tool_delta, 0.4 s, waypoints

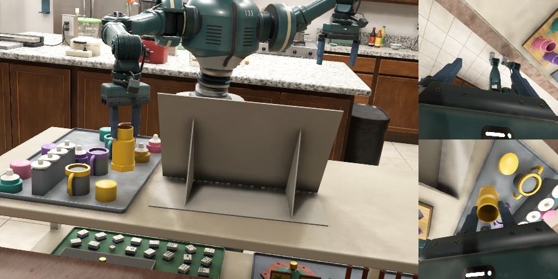R -184 350 1154, 0 100 0, -83 0 -56, 43. L 430 184 1576, 0 100 0, -96 0 -29, 110. Base. Camera 494, 2 29 96, 100 -8 0

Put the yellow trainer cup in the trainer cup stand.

R499489410500500499490 L500500500 B500500500
